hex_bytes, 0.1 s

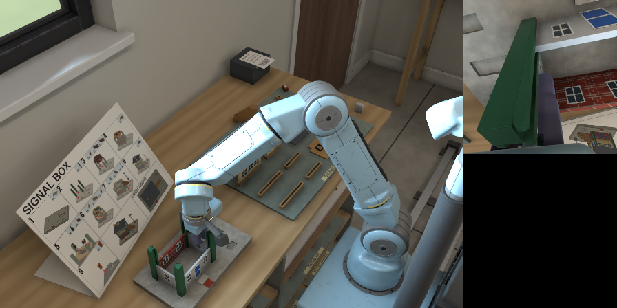R -85 984 751, 1 100 0, -58 1 -82, 13. Base. Camera 1062, 0 68 73, 100 0 0

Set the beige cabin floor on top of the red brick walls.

804805800800800800D1C800800800
